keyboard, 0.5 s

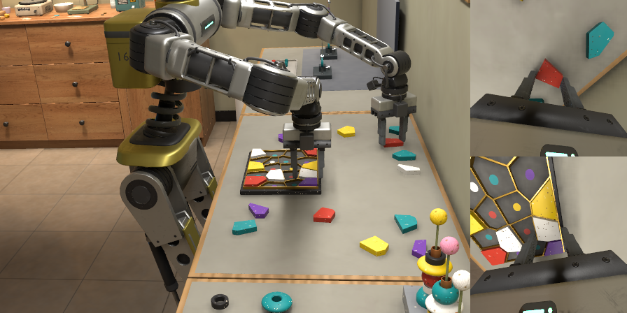R 135 628 1315, 0 100 0, 99 0 -12, 49. L 387 640 1523, 0 100 0, 96 0 28, 50. Base. Camera 661, -3 40 92, 100 7 0

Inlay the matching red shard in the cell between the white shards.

R> d17 r35 s18 q1 z4 L> a23 r38 s15 e7 x9
